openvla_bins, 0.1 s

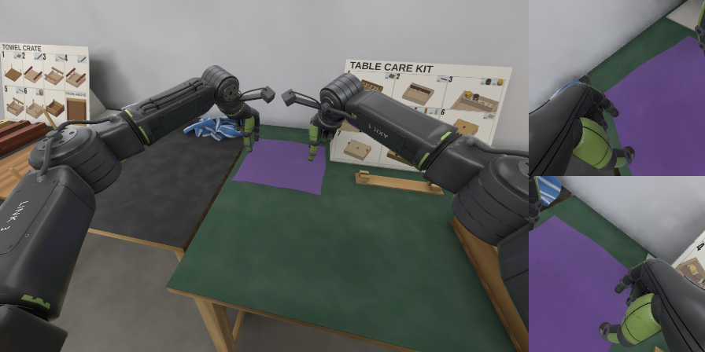R 135 -74 646, -10 77 63, 17 -62 77, 31, tips 15 15 124, 15 78 125, 7 44 74, -10 40 66, -22 39 60. L -34 -101 680, 9 80 59, -28 59 -76, 31, tips 15 -15 124, 15 -79 125, 6 -43 74, -10 -40 66, -22 -39 60. Base. Camera 414, 0 -78 -63

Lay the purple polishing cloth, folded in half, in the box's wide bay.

129 129 127 128 128 128 82 128 128 128 128 128 128 128 128 128 128 128 128 128 128 128 129 128 127 128 128 128 83 128 128 128 128 128 128 128 128 128 128 128 128 128 128 128 128 128 128
